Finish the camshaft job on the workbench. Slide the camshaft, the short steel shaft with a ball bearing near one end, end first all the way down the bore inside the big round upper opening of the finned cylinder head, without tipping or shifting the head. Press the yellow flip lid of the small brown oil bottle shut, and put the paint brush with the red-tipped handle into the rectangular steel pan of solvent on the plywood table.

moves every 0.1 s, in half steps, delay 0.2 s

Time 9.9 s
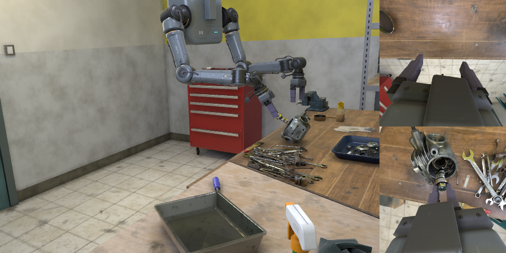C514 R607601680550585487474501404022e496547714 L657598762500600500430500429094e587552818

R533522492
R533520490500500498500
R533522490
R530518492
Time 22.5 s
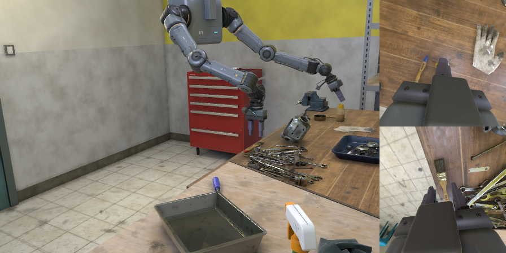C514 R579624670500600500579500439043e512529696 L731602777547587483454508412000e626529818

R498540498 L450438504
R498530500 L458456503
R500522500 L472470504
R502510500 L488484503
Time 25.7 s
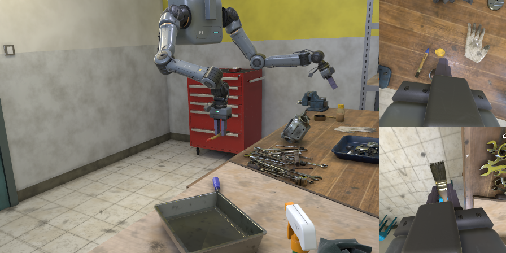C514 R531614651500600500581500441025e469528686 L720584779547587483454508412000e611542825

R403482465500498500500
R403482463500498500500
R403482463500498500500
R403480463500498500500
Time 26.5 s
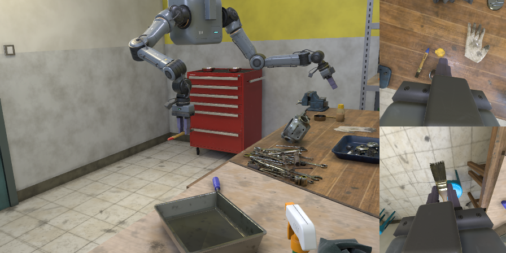C514 R488606635500600500582500443025e440510684 L720584779547587483454508412000e611542825

R403480463
R405482465
R416484468500498502500
R430486473
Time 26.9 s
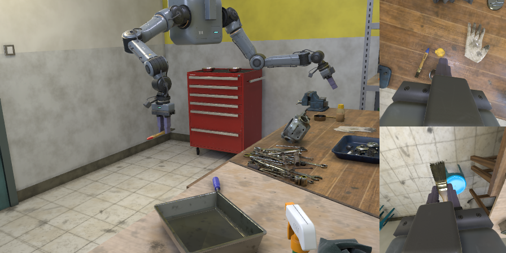C514 R466602627500600500583500445025e433501684 L720584779547587483454508412000e611542825

R451490481
R469494490
R488498495
hold
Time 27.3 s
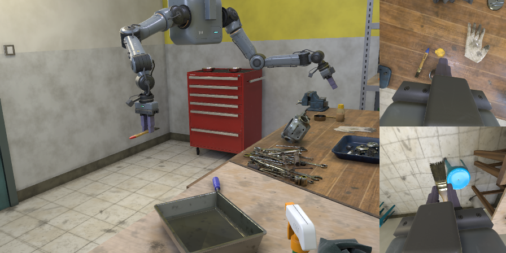C514 R451599621499600500584501445025e431497683 L720584779547587483454508412000e611542825

hold
hold
hold
B499498502
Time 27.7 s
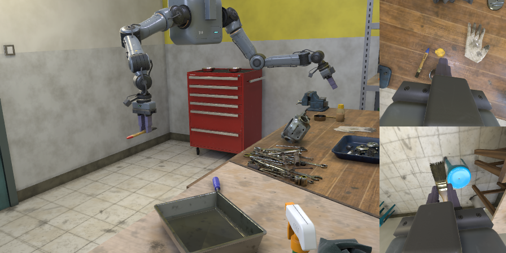C514 R449598620499600500584501445025e431497683 L720584779547587483454508412000e611542825

B497493505
B496487508
B495482511
R498498498 B493477515
R500500500500500498500 B491472518
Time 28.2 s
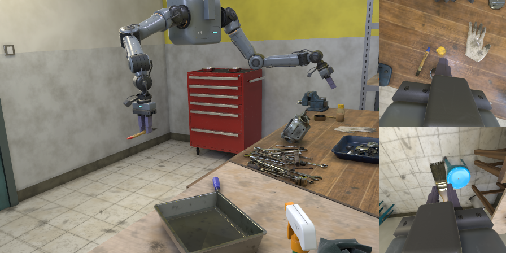C514 R449599618499600500584501446025e430497681 L717584780547587484455508411000e608542825

B490467521
B489463524
B488459527
B487454530
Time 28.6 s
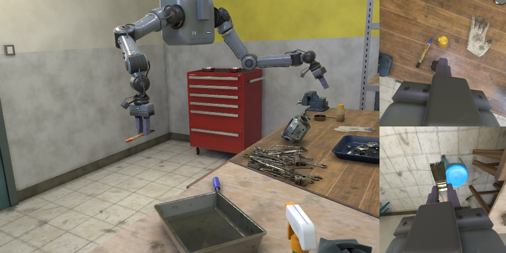C514 R448599609500600500587500451025e425497671 L707584785548587486460508409000e596542824

B486450532
B485447535
R498498498 B484444537
B483440539
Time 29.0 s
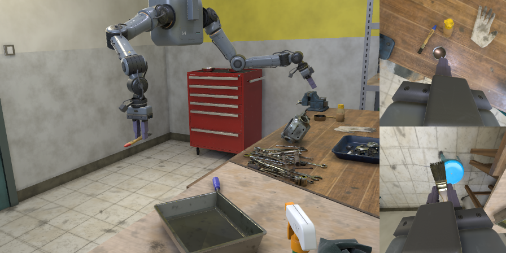C514 R448599596500600500591500458025e419497653 L693584791549587490467508406000e576542820

B483437540
B482435541
B482434543
B482432544
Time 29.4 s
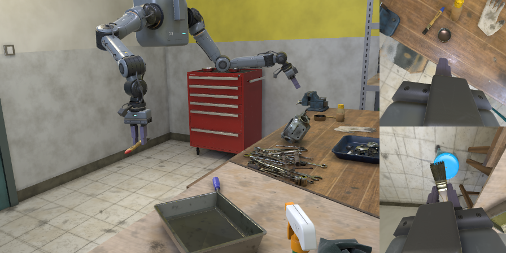C514 R449599576500600500595500469025e414497628 L670584798550587496478508403000e550542813

B481430545
B481429546
B481429546
B481430546
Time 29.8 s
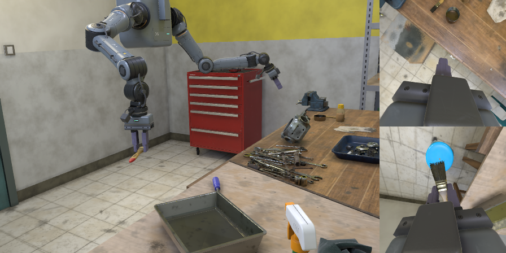C514 R454599550500600500599500483025e412497600 L639584802550586503493508401000e521542802

B480430546
B481430545
B481431544
B481433543
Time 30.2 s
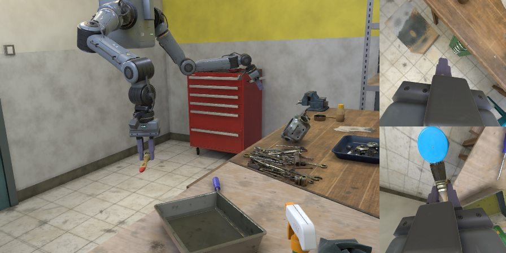C514 R462598527500600500600500497025e413497570 L610584803549586510507508401000e493542786

B482435542
B483437541
B483439539
B484442537
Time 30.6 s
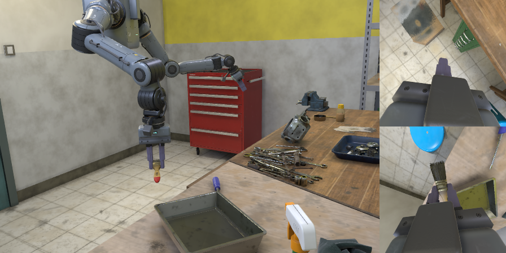C514 R472599506500600500599500511025e418497543 L582584799547587517520508402000e469542767

B485446535
B486450533
B486453531
B487457528
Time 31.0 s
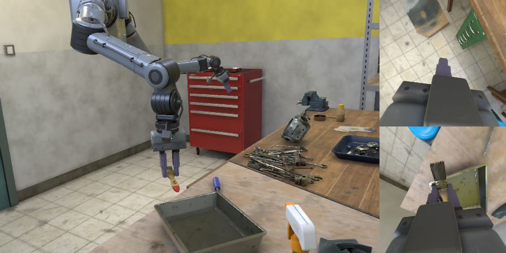C514 R484598488500600500598500522025e426497519 L559584793545587522531508405000e450542748

B489461525
B490466522
B491471520
B493476516
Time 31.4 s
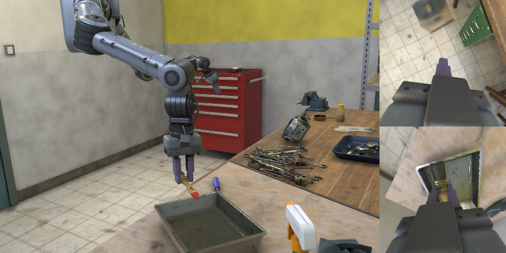C514 R494598477500600500595500530025e433497503 L542584787543587526539508408000e438542732

B494480513
R502500502 B495485509
B497491506
B499496503
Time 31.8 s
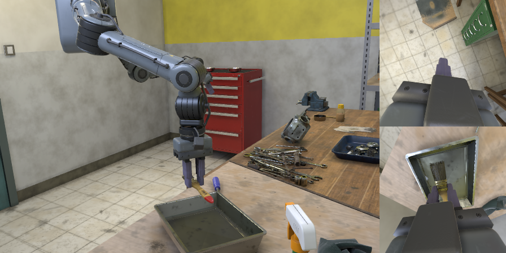C514 R500598471500600500594500535025e439497493 L532584783542587528544508410000e431542723

hold
hold
hold
hold
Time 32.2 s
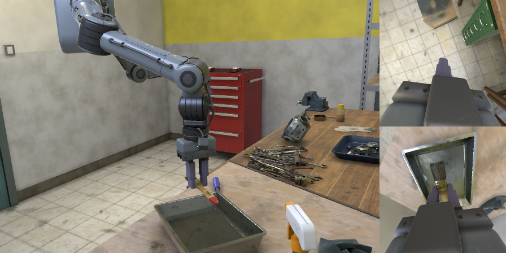C514 R502598470500600500593500536025e440497491 L530584782541586529545508411000e430542720

hold
R502518500
R504540500
R504564504
R506578502
